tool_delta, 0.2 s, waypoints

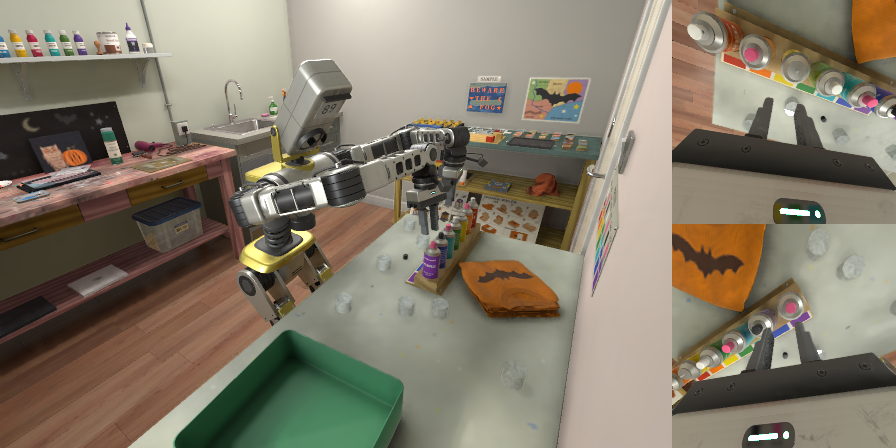R 250 460 862, 13 97 -18, -82 0 -57, 31. L 365 458 1060, 1 100 0, -48 0 -88, 31. Base. Camera 632, -2 45 89, 100 4 0

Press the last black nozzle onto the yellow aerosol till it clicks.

R486552507500499501531 L474537520500500498500 B500500500
